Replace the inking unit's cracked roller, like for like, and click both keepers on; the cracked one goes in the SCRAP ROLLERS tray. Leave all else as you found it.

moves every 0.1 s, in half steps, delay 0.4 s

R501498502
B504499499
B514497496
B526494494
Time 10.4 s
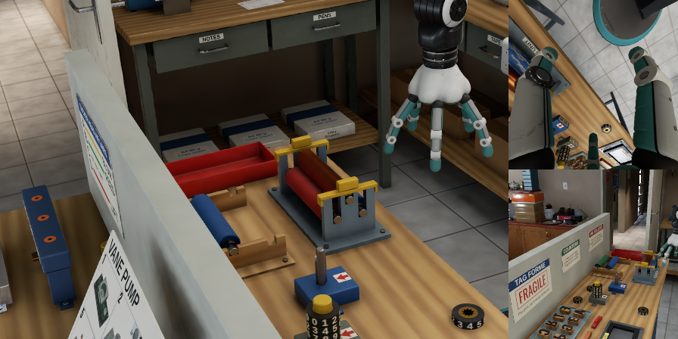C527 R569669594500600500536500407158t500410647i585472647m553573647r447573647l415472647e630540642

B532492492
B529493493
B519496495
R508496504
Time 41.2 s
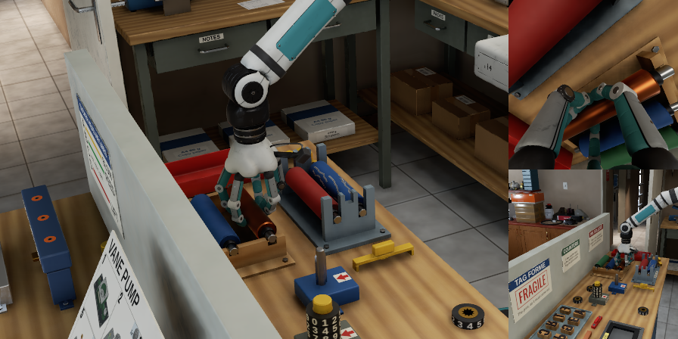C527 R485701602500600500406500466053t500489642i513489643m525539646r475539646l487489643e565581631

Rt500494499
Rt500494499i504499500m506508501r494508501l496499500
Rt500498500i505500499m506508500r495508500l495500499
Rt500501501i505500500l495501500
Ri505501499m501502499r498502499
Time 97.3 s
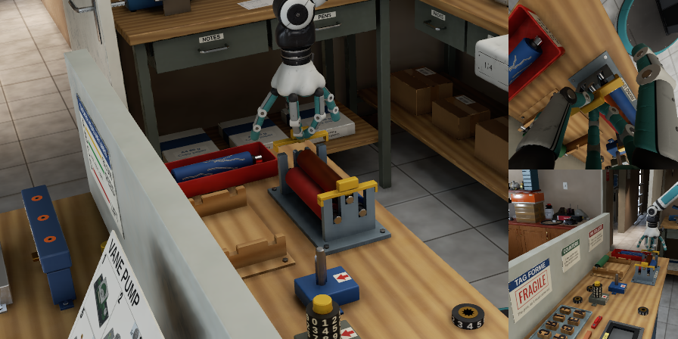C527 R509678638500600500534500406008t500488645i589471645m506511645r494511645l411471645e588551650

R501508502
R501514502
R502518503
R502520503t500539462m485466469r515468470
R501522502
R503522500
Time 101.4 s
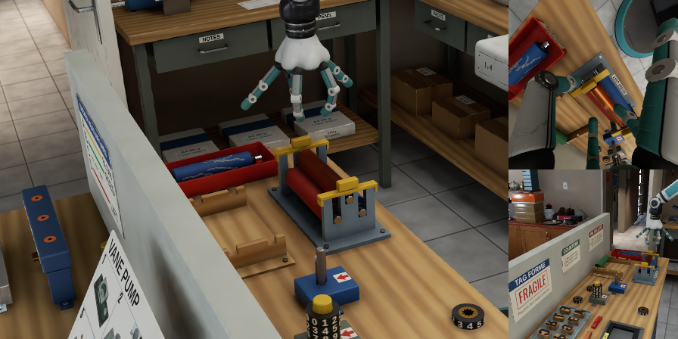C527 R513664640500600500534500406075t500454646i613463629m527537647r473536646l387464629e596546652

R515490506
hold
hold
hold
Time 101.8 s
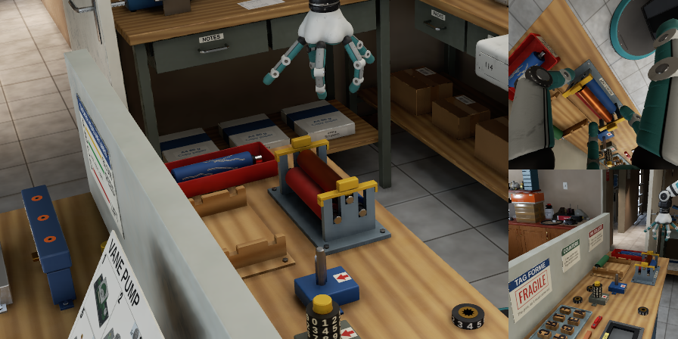C527 R525655644499600500534500406098t500443646i613463629m533546647r467546646l387463629e611540654

hold
hold
hold
hold
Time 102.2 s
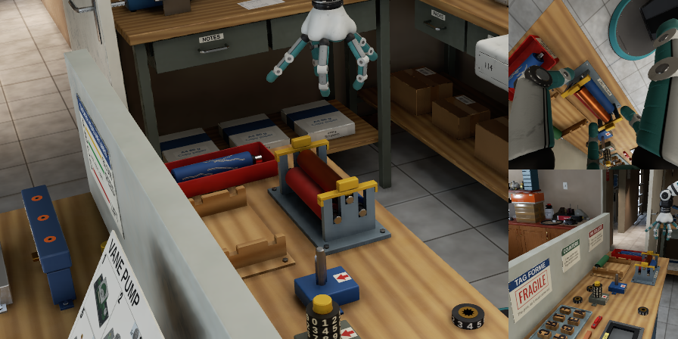C527 R526654644500600500534500406099t500442646i613463629m534547647r466546646l387463629e613539655

hold
hold
hold
hold
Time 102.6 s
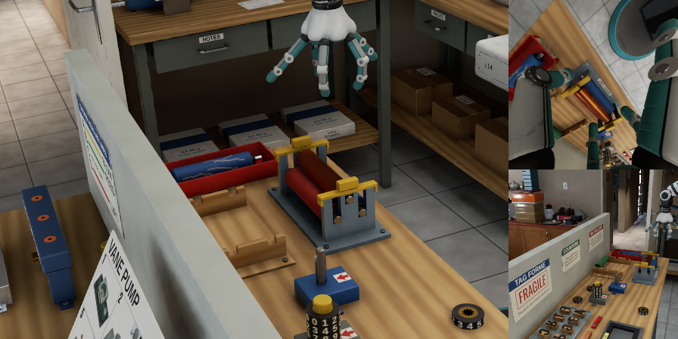C527 R526654644500600500534500406099t500442646i613463629m534547647r466546646l387463629e613539655

hold
hold
hold
hold
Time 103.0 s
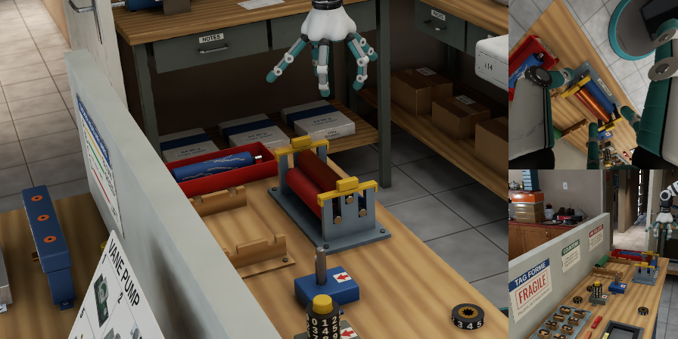C527 R526654644500600500534500406099t500442646i613463629m534547647r466546646l387463629e613539655

done
